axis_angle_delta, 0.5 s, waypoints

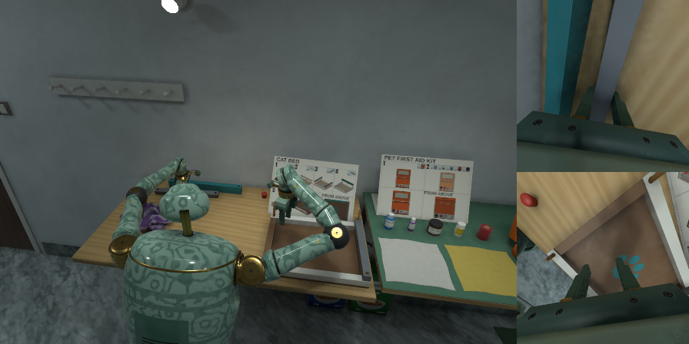R 454 -320 978, 0 -1 -100, 94 -35 0, 46. L 776 263 827, 25 2 -97, -97 -8 -25, 30. Base. Camera -617 -401 1834, 85 16 -51, 18 -98 0

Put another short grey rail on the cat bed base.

right position: 0.0 0.0 0.0
left position: -2.6 -3.1 5.5; rotation: 0.12 0.20 -0.97 8.7; gripper: 0.0
